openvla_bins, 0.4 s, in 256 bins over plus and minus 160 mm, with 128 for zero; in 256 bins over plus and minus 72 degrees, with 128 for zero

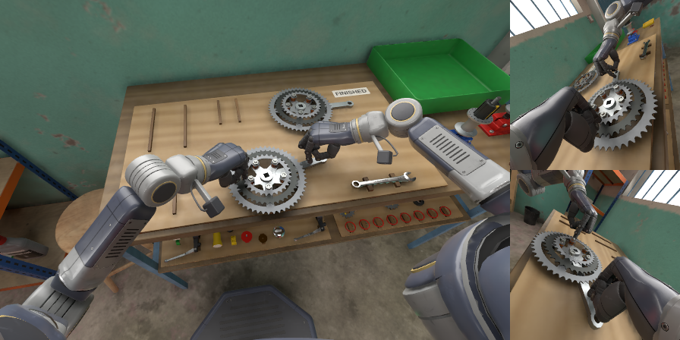R 140 -31 633, -34 54 77, -91 -38 -14, 0, tips 21 44 81, 20 36 118, 6 44 74, -10 40 66, -23 39 60. L -28 14 578, 29 37 88, -62 78 -13, 0, tips 21 -44 80, 17 -47 124, 6 -44 74, -10 -40 67, -22 -39 60. Base. Camera 537, 0 -56 -83

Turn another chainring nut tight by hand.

128 128 128 128 128 128 0 128 128 128 128 128 128 128 128 128 128 128 128 128 128 128 145 128 128 128 128 128 0 128 128 128 128 128 128 128 128 128 128 128 128 128 128 128 128 128 128
